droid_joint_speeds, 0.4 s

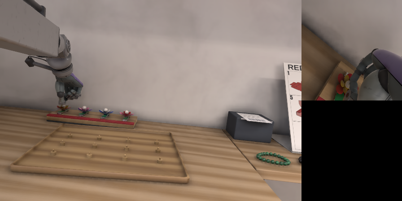R joints -16 85 286 -7 -49 11, 892 244 44, 0 -1 -100, 99 14 0, 0, tips 17 43 101, 20 52 101, 7 32 73, -8 28 66, -17 31 57. Torso joints 627. Base. Camera 147 -200 225, 97 18 -16, 20 -98 9

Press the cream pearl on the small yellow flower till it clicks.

[0.01, 0.17, -0.021, -0.05, -0.18, 0.08, 0.78, -0.013, -0.096, 0.037, -0.017, 0.098, 0.036, 0.000, 0.008, 0.026, 0.000, 0.003, 0.017, -0.003, 0.002, 0.030, 0.001, 0.000, 0.000, 0.000]
